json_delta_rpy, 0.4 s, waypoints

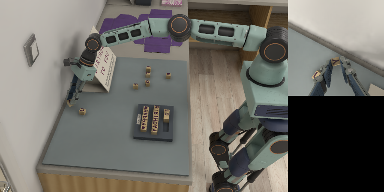R 838 23 866, 39 26 -88, 67 -74 8, 23. Base. Camera 437 1048 1793, 6 -75 -65, -100 -8 1

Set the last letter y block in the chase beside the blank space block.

{"arm": {"position": {"x": -49.0, "y": 13.0, "z": 37.5}, "rotation": {"roll": -0.1, "pitch": 7.8, "yaw": -17.3}, "grip": 0.10}, "base": {"forward": -0.2, "left": 0.2, "turn_left": 0.0}}
